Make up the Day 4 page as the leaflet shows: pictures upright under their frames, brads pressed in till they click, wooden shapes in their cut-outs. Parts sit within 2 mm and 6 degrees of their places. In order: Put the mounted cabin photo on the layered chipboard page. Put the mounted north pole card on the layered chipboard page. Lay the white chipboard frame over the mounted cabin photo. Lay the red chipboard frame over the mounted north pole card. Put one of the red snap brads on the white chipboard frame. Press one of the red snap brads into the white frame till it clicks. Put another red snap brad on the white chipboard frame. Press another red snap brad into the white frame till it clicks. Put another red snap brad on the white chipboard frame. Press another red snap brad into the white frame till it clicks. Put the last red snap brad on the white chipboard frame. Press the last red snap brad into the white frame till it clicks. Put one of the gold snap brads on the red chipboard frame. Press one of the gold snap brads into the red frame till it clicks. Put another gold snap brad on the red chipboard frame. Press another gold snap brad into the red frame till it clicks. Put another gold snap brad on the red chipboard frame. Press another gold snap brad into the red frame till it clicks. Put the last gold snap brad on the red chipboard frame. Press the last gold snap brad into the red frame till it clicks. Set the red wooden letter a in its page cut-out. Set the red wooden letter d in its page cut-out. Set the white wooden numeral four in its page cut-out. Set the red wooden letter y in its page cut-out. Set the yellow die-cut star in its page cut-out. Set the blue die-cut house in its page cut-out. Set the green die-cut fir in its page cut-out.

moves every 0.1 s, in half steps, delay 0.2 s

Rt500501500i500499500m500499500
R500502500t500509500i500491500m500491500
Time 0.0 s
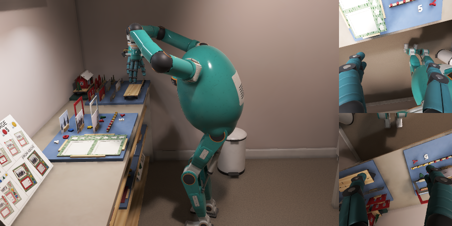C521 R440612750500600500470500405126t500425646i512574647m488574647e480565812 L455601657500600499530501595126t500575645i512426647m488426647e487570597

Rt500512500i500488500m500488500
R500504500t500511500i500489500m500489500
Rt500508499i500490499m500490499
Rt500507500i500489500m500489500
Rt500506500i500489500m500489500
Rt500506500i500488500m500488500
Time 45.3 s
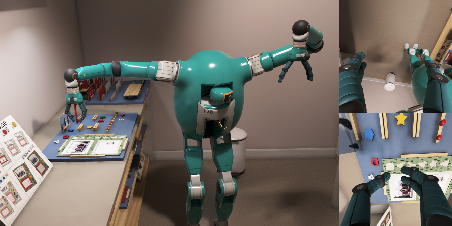C521 R370651651500600500600500498021t500481645i512519646m488519647e419600704 L646601625500600500401501486126t500575645i512426647m488426647e687570680

R473462628t500498501
R471466626
R470474631
R470486631m500501500e519488524
R472496632e511494515
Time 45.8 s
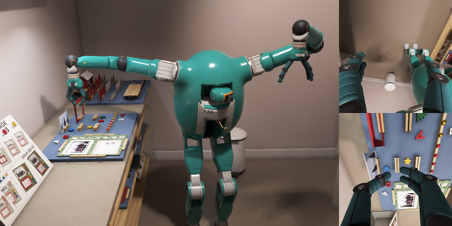C521 R363641686501600500600499498019t500481646i512517646m488517647e428596717 L646601625500600500401501486126t500575645i512426647m488426647e687571680

R472502629e505494504
R474506621502500501500e494492492
R478510596
R484512567
R490510531
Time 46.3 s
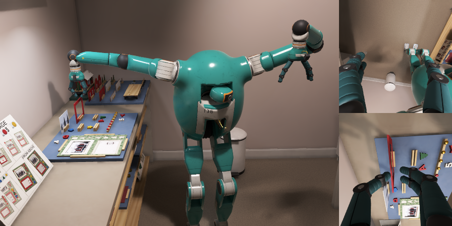C521 R356641720501600499600499498020t500481646i512517646m488518647e430593719 L646601625500600500401501486126t500575645i512426647m488426647e687570680

R496504507
hold
R500500500
R500504500t500505500i500497500m500496500
R497516497i500496500m500495500
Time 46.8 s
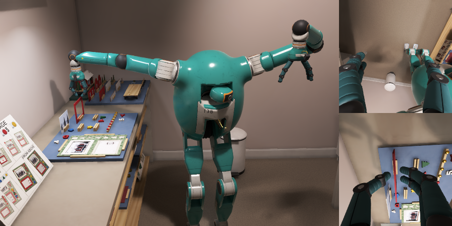C521 R355642726500600500600500498020t500481646i512517646m488518647e428592717 L646601625501600500401501486126t500575645i512426647m488426647e687570680

R495528496t500506500i500496500m500495500
R495532496t500506500i500496500m500495500
R498528499t500506500i500496500m500495500
R501518498t500506500i500496500m500495500
Rt500506500i500496500m500495500
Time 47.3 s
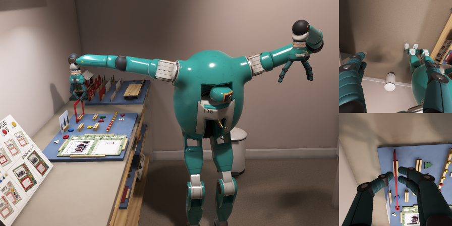C521 R354648725500600500600500498005t500489646i512512646m488511647e428596717 L646601625501600500401501486126t500575645i512426647m488426647e687570680

R500500500t500501500i500496500m500499500
Rt500502499i500499500m500498499
Rt500507496i500497498m500495497
Rt500512494i500494497m500491496
R500496500t500514493i500491496m500489496
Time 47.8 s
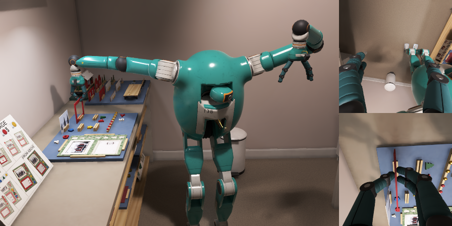C521 R354649725500600500600500498001t500491646i512510647m488510647e428596717 L646601625501600500401501486126t500575645i512426647m488426647e687570680

R500476500
R499456494i500491496m500489496
R501456464
R503470430e505494504
R520486413498500499500e510508513
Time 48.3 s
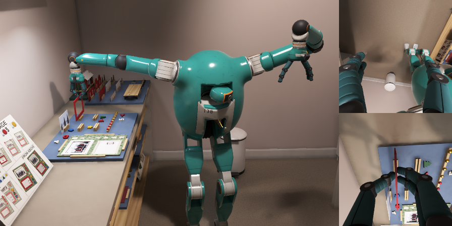C521 R354642722500600500600500498000t500493645i512509646m488509647e428592717 L646601625501600500401501486126t500575645i512426647m488426647e687570680

R538496410498500496500e516512521
R553502414499500494500e518512522
R560504414499500492500e516512518
R563504417498500490500e513512513
R564504418498502490500e506512508
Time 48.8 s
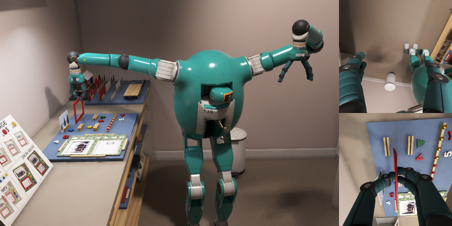C521 R363641701503600501600497498000t500493645i512509646m488509647e431594721 L646601625501600500401501486126t500575645i512426647m488426647e687570680

R566504417499500492500e503512503
R564504418499500492500e497512497
R563504417498500490500
R563504417498500490500
R563504417499500492500
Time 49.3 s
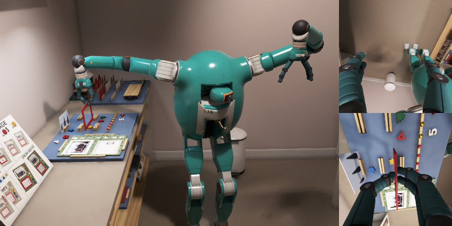C521 R380642679510600501600490498000t500493645i512509646m488509647e433597723 L646601625501600500401501486126t500575645i512426647m488426647e687571680

R564504418499500492500
R564504418499500492500
R562504419499500492500
R563502417498500490500e472512462
R563502417499500489500
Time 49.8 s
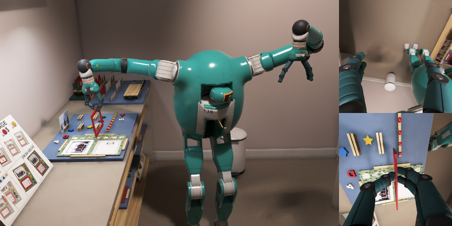C521 R397643657516599500599484498000t500493645i512509646m488509647e429599718 L646601625501600500401501486126t500575645i512426647m488426647e687570680

R562504419499500492500
R563504417499500492500
R562502421499500492500
R555502429499500492500
R540502448
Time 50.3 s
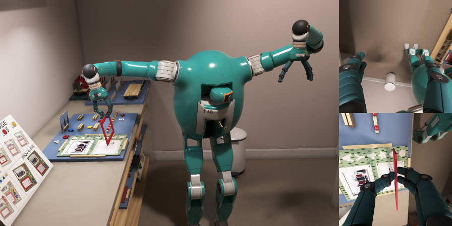C521 R414644634524597500597476498000t500493645i512509646m488509647e421600706 L646601625501600500401501486126t500575645i512426647m488426647e687570680

R524502471
R515500481500502497500
R513500485
R506500489498500499500
hold
